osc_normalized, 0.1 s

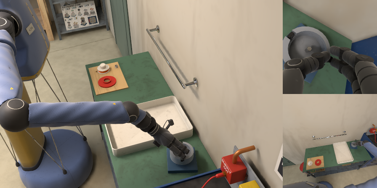R 900 -643 117, 64 -11 -76, 41 -79 46, 0, tips 0 -11 176, 15 7 177, -15 11 178. Base. Camera 784 -1606 1281, -4 77 -64, 100 -1 -7

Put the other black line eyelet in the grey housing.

[-0.001, -0.001, -0.032, 0.000, 0.000, 0.000, 1.00, 0.000, 0.000, 0.000, 0.000, 0.000, 0.000, 0.000, 0.000, 0.000, 0.000, 0.000, 0.000]
